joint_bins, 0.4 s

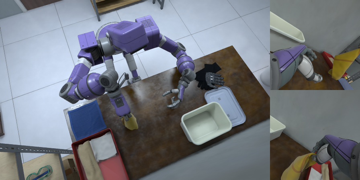R joints 137 34 -55 103 64 -104 52, 565 -108 328, 18 1 -98, 98 9 18, 0, tips 16 43 122, 24 58 125, 6 56 124, -10 43 56. L joints 47 48 1 115 97 -51 42, 521 168 130, 0 -96 -29, -100 0 0, 63, tips 15 -8 125, 24 -86 125, 6 -86 125, -10 -40 66. Torso joints 267. Base. Camera 768 -129 1200, -33 11 -94, 33 94 0

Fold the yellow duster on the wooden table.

145 121 126 110 130 131 121 1 128 128 128 128 128 128 128 128 128 128 128 128 133 115 115 127 120 137 133 152 128 126 128 128 130 128 128 129 128 128 128 128 127 128 128 128
